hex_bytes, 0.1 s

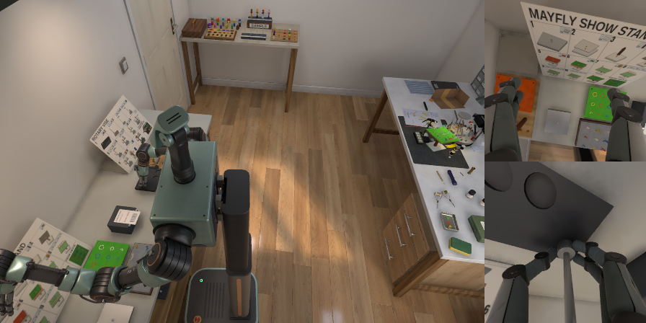R -577 1340 1023, -28 95 -12, 34 -2 -94, 23, tips 0 -21 146, 12 19 147, -12 19 147. L -783 1060 338, -29 96 0, 1 0 100, 126, tips 0 75 145, 12 -74 147, -12 -74 147. Base. Camera 1384, 0 75 66, 100 0 0

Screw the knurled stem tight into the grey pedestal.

8098017FC8A97EDA17F6A8008837C180079B7DB8007957DE800800800800800800000800800800800800800800800800800800800
